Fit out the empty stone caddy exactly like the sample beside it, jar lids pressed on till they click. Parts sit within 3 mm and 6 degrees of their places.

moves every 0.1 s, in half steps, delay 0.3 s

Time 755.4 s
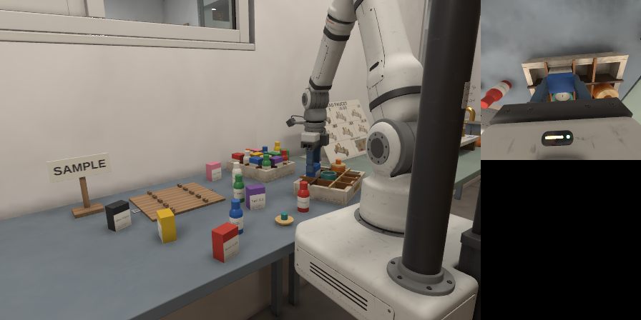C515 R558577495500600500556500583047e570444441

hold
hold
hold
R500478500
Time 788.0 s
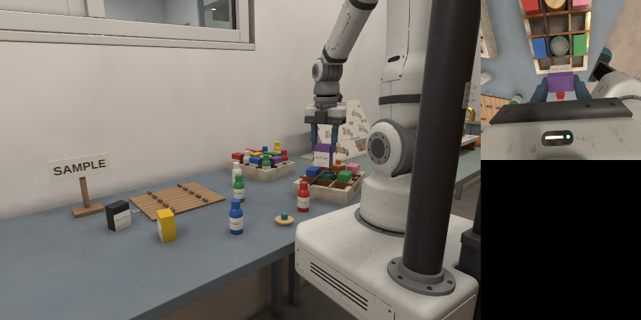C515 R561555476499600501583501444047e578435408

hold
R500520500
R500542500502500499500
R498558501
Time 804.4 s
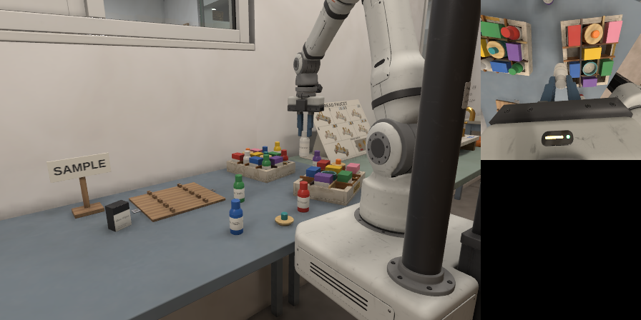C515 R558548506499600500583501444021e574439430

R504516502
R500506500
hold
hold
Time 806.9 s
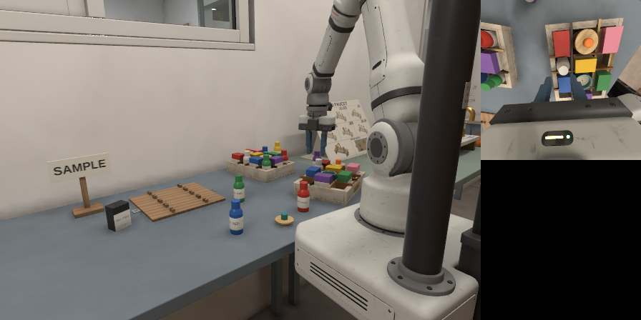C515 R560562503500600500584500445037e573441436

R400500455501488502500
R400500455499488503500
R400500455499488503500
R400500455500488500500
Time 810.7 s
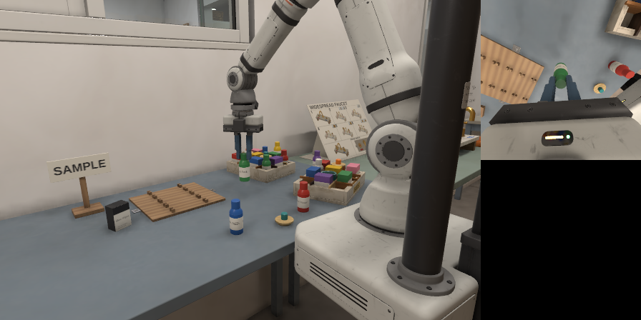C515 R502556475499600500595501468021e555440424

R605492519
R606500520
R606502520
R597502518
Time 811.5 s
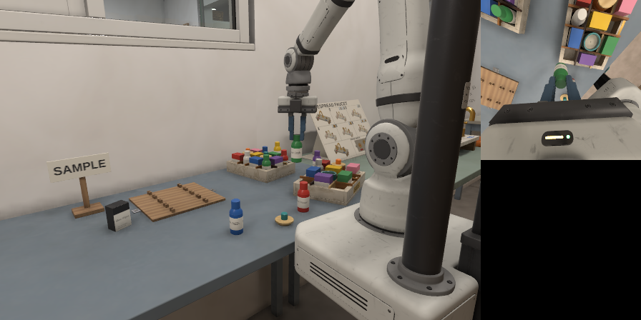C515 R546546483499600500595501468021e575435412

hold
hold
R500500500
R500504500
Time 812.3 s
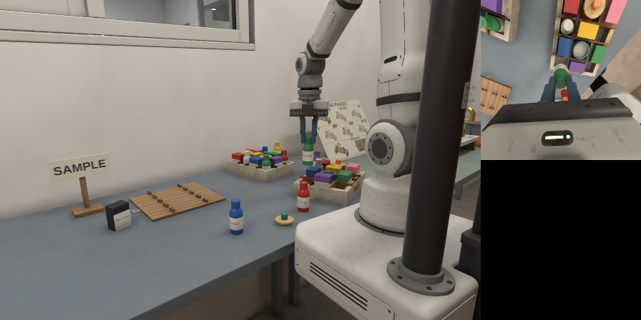C515 R551550484500600500595500468021e575436415

R502568499
R500562500
R500546500
R500528500501500502511
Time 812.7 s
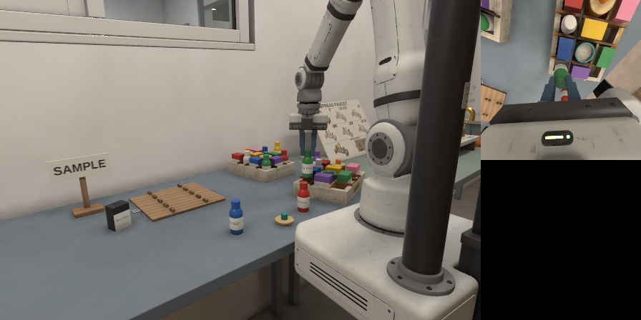C515 R551563484500600500595500468021e571438425

R500512500
hold
hold
hold
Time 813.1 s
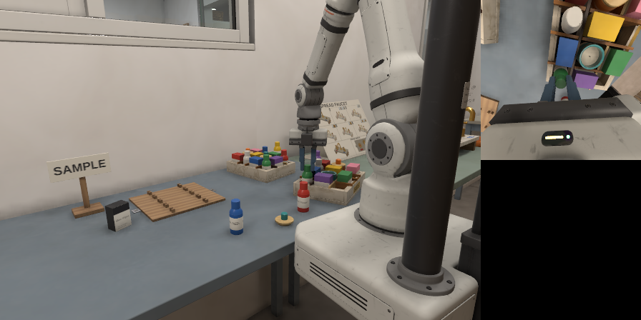C515 R550572484499600500595501468025e569440431

hold
R500480500
R498460497500500500505
R482448478
R464448459
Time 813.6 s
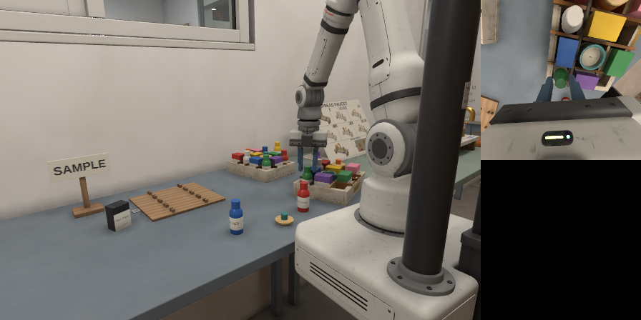C515 R550572484499600500595501468032e569439430

R446466441
R434488430
R430500426
R431502425
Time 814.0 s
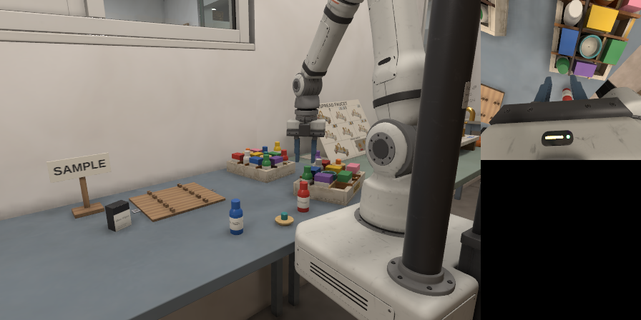C515 R546562480499600501595501468037e571437420

R431500425
R430500423
R430502423
R428502424
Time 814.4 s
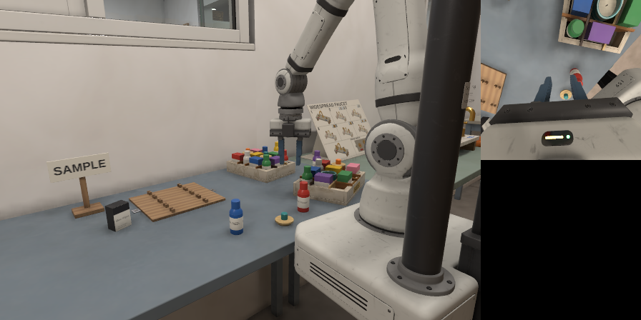C515 R530561462500600501595501468037e570435411

R428500424
R430500423
R430500423
R430500426
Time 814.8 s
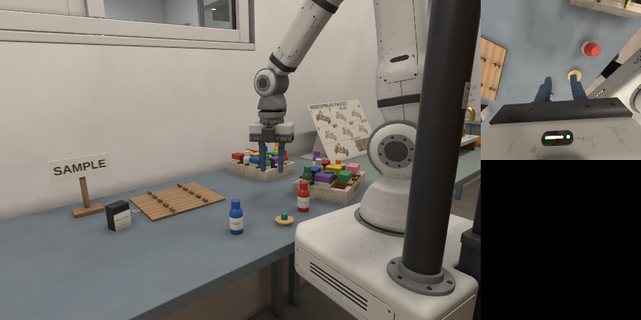C515 R515561446499600501595501468037e567436408

R436502433
R447504443
R468512466
R486520485
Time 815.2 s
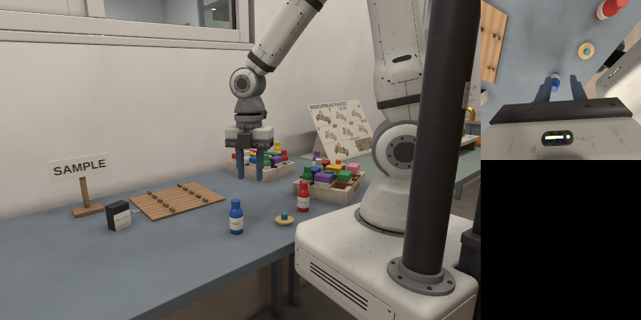C515 R500561430499600501595501468037e561436407

R496516498
R500506500500500500500
hold
hold
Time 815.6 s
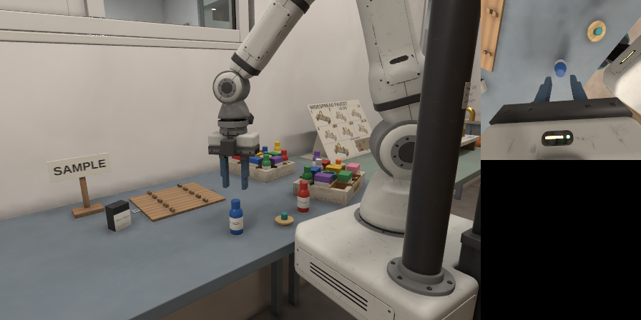C515 R494564423499600500595501468037e556438407

R501514502
R499530503
R499538503
R500538500
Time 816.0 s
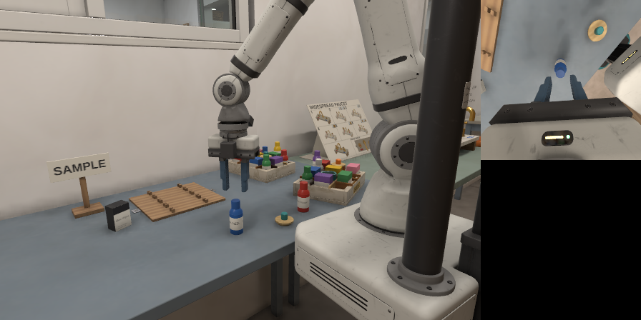C515 R494564423499600500595501468037e555438407

R502530499
R500522500500502500463
R500514500
R500508500500500500500
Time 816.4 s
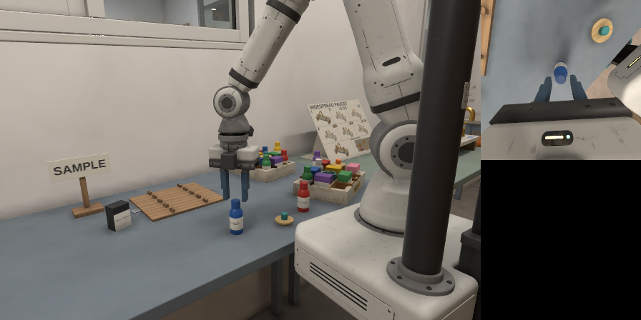C515 R494572424499600500595501468037e548440409

R500502500
hold
hold
hold
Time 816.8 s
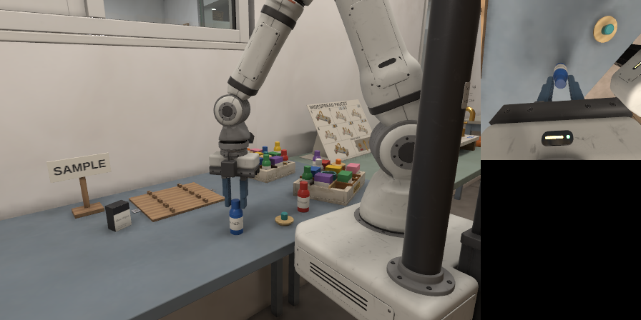C515 R494575424499600500594501467022e546441409

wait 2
R501478502
R504454502
R515430510
R529416520
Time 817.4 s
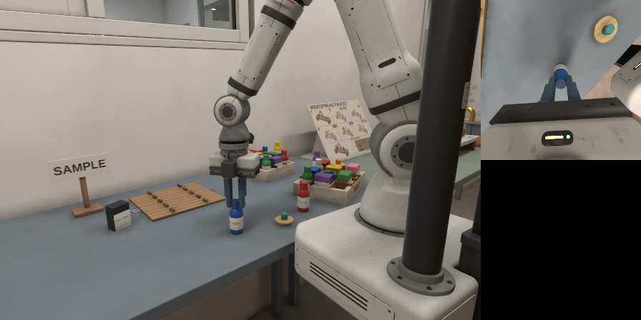C515 R494573424499600500594501467021e548440409

R545416531
R558426542
R570444551
R578458556
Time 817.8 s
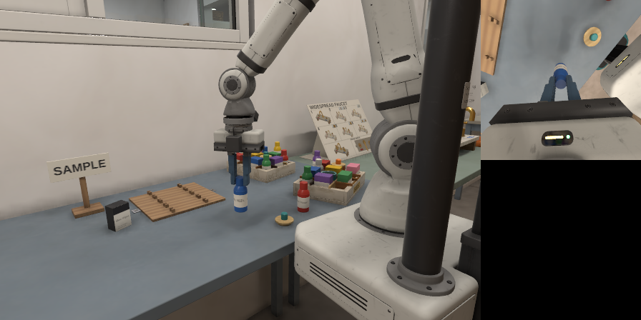C515 R500557428498600500594501467021e565436405

R583474560
R584486562
R585494563
R585498563
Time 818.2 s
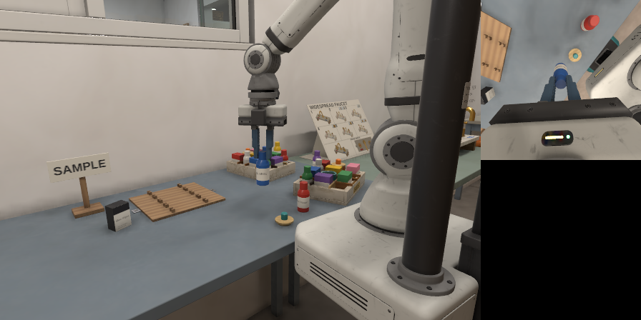C515 R514547438498600500594502467021e578434401

R587502562
R588502564
R588500564
R586500565
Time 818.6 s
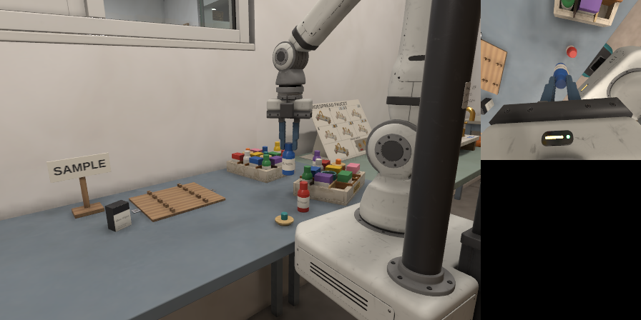C515 R535546453498600500594502467021e585435395

R586502565
R586502565
R587502562
R588502564
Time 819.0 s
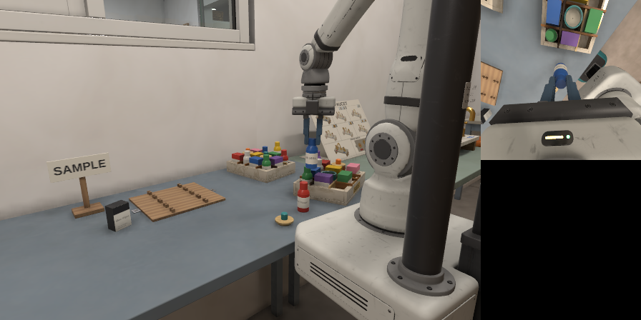C515 R553546467499600500594501467021e582435396

R588502564
R585500563
R579500557
R568504550
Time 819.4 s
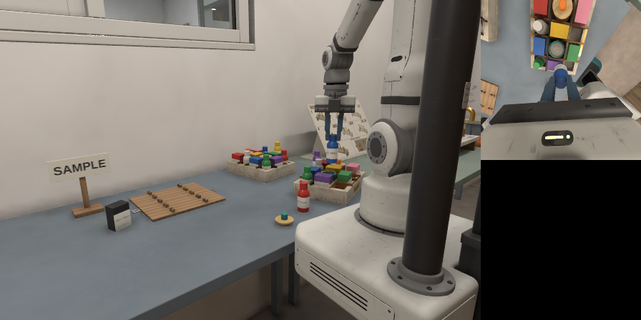C515 R572546480499600500594501467021e579434404

R542514531
R517522513
R504516502
R501506502
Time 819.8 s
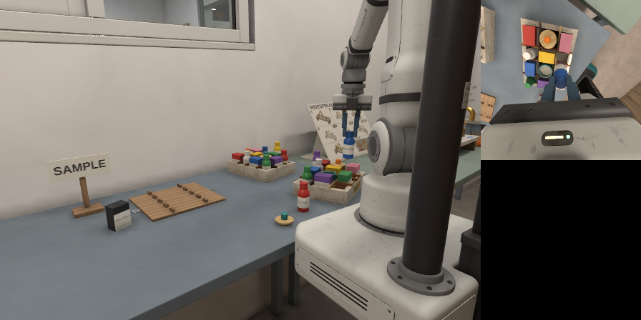C515 R586547490499600500594501467021e581435414

hold
hold
R500520500
R501542502
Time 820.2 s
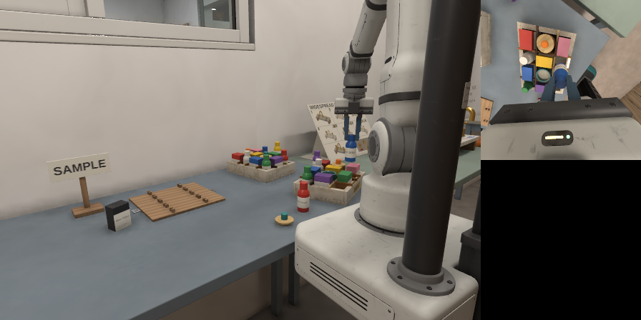C515 R586549490500600501594500467021e581436416

R499560503
R500568500
R500568500
R500562500
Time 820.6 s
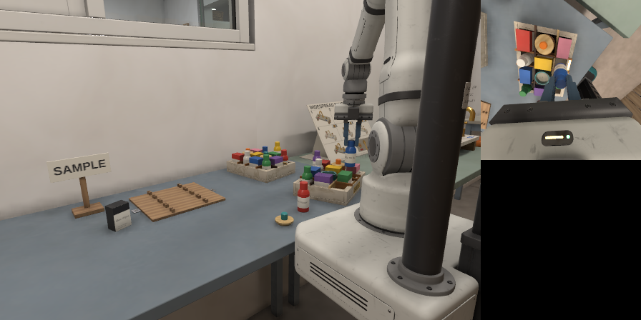C515 R586557491500600501594500467021e581437422

R500546500
R500530500500500500511
hold
R499502498
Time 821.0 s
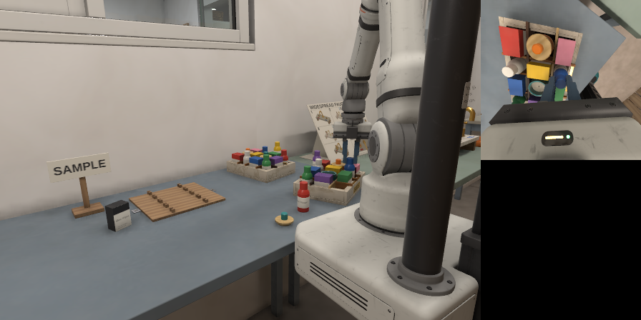C515 R586571491500600501594500467021e582440433

hold
hold
hold
R501486502
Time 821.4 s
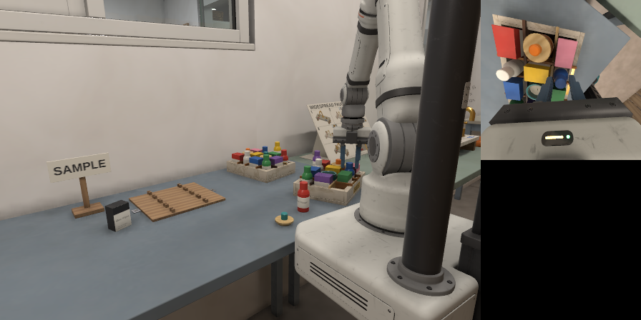C515 R586572491500600501594500467032e582440434

R500468500
R502454499
R502450499
R500460500
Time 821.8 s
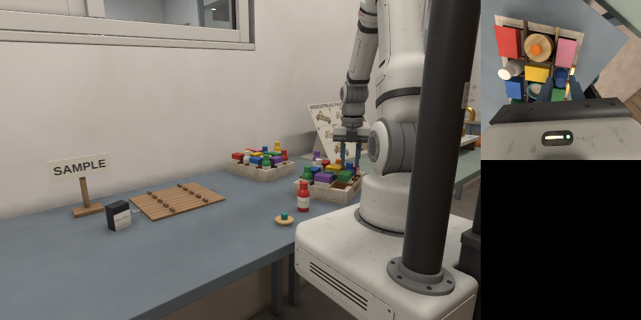C515 R586569491500600501594500467032e582439431

R500472500
R500486500
hold
hold
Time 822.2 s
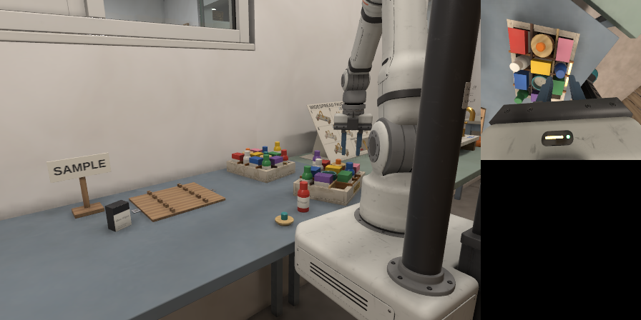C515 R586560491500600501594500467032e581437424

B499500500
B492500500
B480500500
B469500500
B464500500
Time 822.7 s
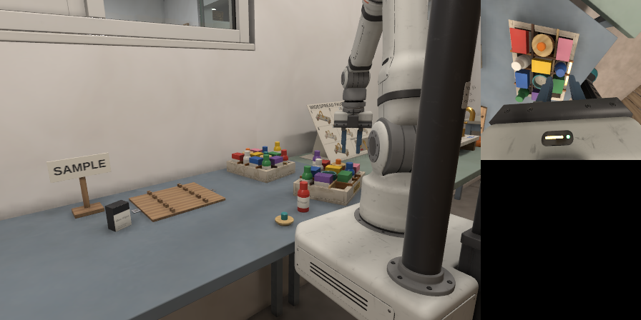C515 R587560490500600500594500467032e582437423

B465500500
B471500500
B483500500
hold
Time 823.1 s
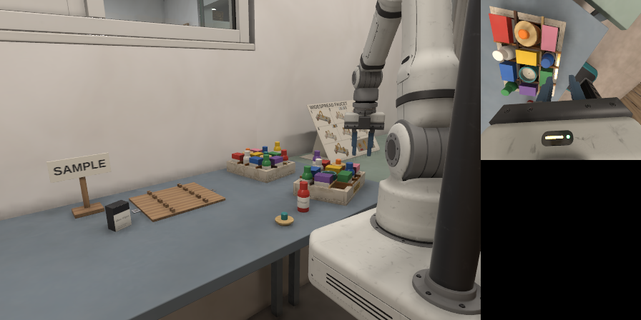C515 R594560478500600501594500467032e590437410

hold
hold
hold
hold
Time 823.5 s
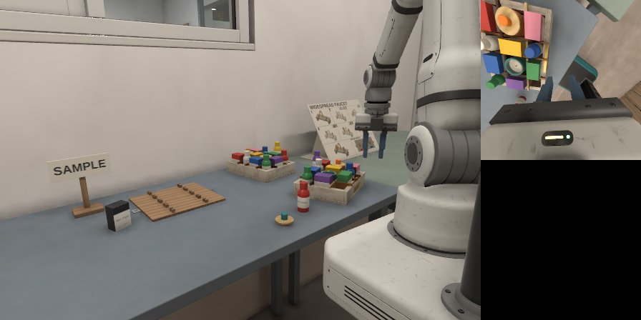C515 R597560474500600501594500467032e592437407

R497500499
R482500490
R460500477
R434500465
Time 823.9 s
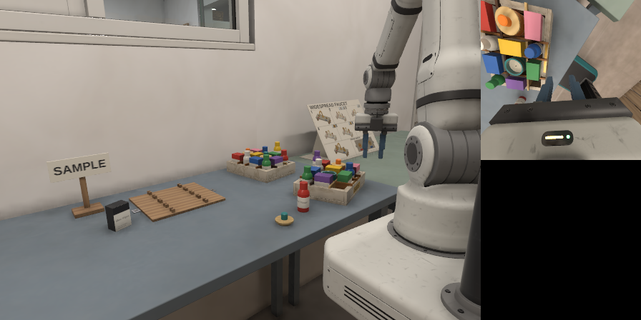C515 R597560473500600501594500467032e592437407

R418498456
R411498449
R408500448
R408500448
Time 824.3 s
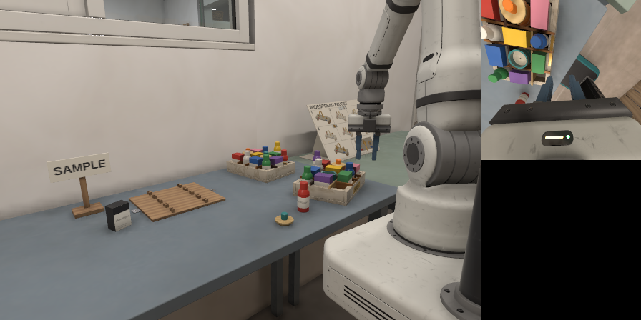C515 R586560468500600501594500467032e589436401

R406500449
R406498449
R406498449
R408500448
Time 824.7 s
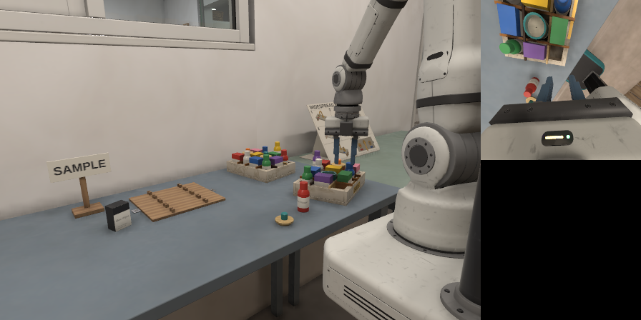C515 R566560457500600501594500467032e586435394

R406502449
R406504449
R409508450
R420524457
